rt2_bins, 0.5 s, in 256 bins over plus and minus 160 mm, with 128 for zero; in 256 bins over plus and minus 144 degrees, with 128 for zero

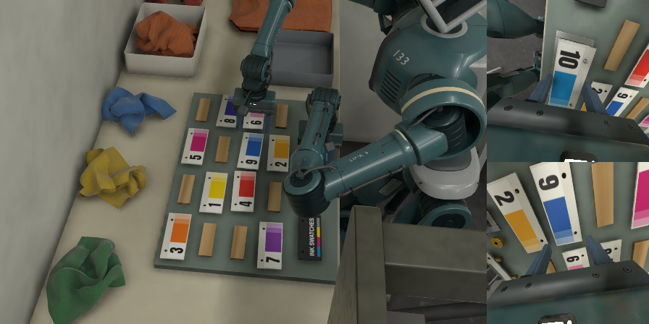R 441 -107 66, -1 0 -100, 100 -10 -1, 66. L 273 42 93, 1 1 -100, 100 -6 1, 57. Base. Camera 439 1241 1334, 1 -69 -72, -100 -4 2

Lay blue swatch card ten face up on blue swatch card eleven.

0 128 128 128 128 128 128 102 128 129 124 128 128 128 134 128 128 128
